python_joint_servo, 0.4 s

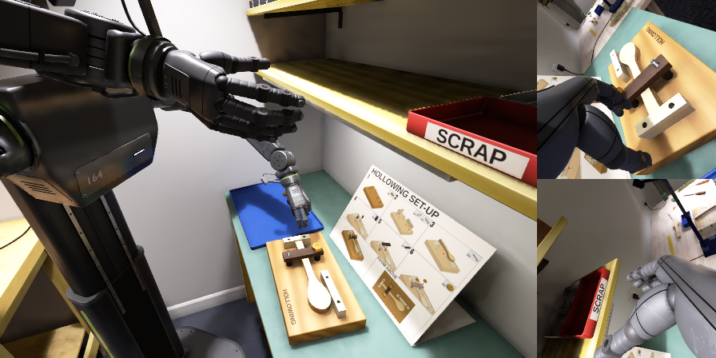R joints 143 40 -120 134 -133 69 22, 515 -79 646, 74 65 -16, 59 -75 -30, 81, tips 13 -10 103, 18 89 104, 3 90 105, -11 90 102, -24 88 86. L joints 6 68 -41 99 88 -28 -52, 415 325 130, 12 4 -99, -59 81 -4, 56, tips 12 -5 104, 20 -74 106, 5 -73 105, -8 -34 56, -18 -33 50. Torso joints 919. Base. Camera 619 -371 703, -34 80 -49, 93 35 -8
right.servo_j([2.491, 0.701, -2.099, 2.334, -2.327, 1.198, 0.386])
right.gripper.move(0.081)
right.move_thumb(0.013, -0.010, 0.103)
right.move_index(0.018, 0.089, 0.104)
right.move_middle(0.003, 0.090, 0.105)
right.move_ring(-0.011, 0.090, 0.102)
right.move_little(-0.024, 0.088, 0.086)
left.servo_j([0.106, 1.187, -0.708, 1.721, 1.530, -0.483, -0.899])
left.gripper.move(0.056)
left.move_thumb(0.012, -0.005, 0.104)
left.move_index(0.020, -0.074, 0.106)
left.move_middle(0.005, -0.073, 0.105)
left.move_ring(-0.008, -0.034, 0.056)
left.move_little(-0.018, -0.033, 0.050)
torso.move(0.919)
base.move(0.000, 0.000, 0.000)

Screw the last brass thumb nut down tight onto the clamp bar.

right.servo_j([2.491, 0.701, -2.099, 2.334, -2.326, 1.199, 0.386])
left.servo_j([-0.465, 1.210, -0.269, 1.857, 0.797, -0.231, -0.079])
left.move_ring(-0.008, -0.033, 0.056)
